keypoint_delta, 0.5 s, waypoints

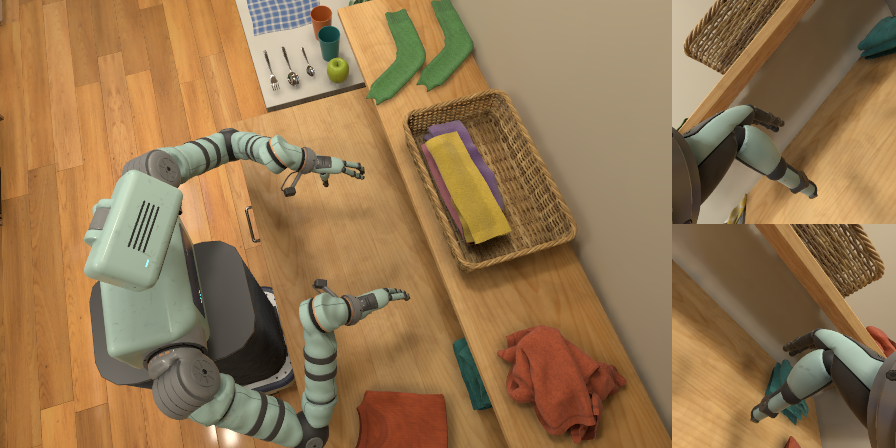R 75 1109 256, 33 94 10, 90 -35 27, 81, tips 13 -11 103, 18 86 105, 3 89 105. L -19 1108 577, 34 94 3, -94 35 -8, 81, tips 13 10 103, 18 -88 105, 3 -90 106. Base. Camera 2130, -3 93 38, 100 4 0

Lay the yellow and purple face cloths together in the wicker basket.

done
